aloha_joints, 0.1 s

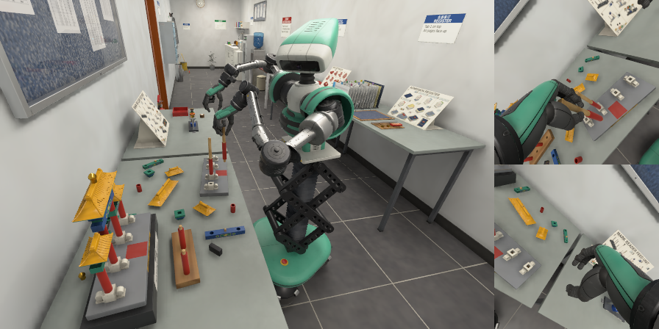R joints 27 108 -11 134 86 -56 41, 417 -299 284, 0 0 -100, 100 8 0, 41, tips 15 19 124, 24 75 125, 6 75 125, -10 40 66, -21 39 59. L joints 72 30 -57 129 49 -103 59, 405 9 270, 1 0 -100, -95 33 -1, 6, tips 16 -36 124, 24 -57 125, 7 -57 125, -10 -43 56, -22 -41 51. Torso joints 262. Base. Camera 536 983 672, -21 -84 -50, -97 22 3
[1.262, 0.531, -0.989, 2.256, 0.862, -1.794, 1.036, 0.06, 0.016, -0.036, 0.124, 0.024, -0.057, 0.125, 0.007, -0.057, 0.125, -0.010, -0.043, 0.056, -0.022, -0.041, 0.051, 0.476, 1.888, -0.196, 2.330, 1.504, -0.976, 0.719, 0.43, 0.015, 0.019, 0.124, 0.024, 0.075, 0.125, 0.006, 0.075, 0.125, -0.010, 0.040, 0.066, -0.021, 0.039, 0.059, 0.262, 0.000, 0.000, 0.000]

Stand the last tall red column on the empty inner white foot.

[1.290, 0.373, -1.081, 2.094, 0.760, -1.760, 1.062, 0.00, 0.016, -0.047, 0.120, 0.023, -0.052, 0.123, 0.006, -0.053, 0.123, -0.011, -0.043, 0.056, -0.021, -0.041, 0.051, 0.481, 1.890, -0.199, 2.330, 1.507, -0.975, 0.718, 0.43, 0.015, 0.018, 0.124, 0.024, 0.074, 0.125, 0.006, 0.075, 0.125, -0.010, 0.040, 0.065, -0.022, 0.040, 0.059, 0.262, 0.000, 0.000, 0.000]
